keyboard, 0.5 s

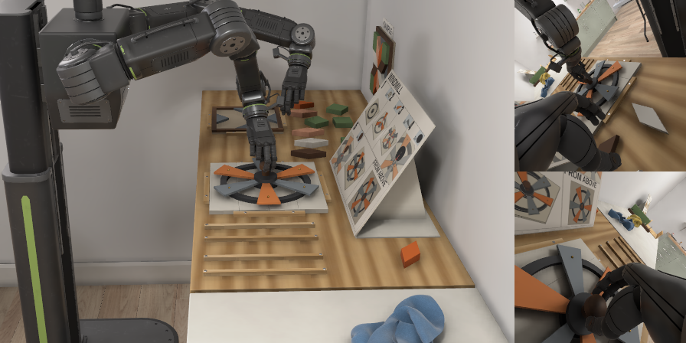R 30 721 1662, 0 100 0, 28 0 -96, 27, tips 11 20 104, 21 59 105, 4 59 105, -8 34 52, -17 33 47. L 97 664 1929, 0 100 -2, 28 2 96, 49, tips 13 -9 104, 20 -70 105, 6 -70 105, -9 -34 55, -18 -33 50. Base. Camera 787, 0 41 91, 100 -1 0

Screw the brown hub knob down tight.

R> s1 q51 z9 thumb 0 -4 0 index 0 4 0 middle 0 3 0
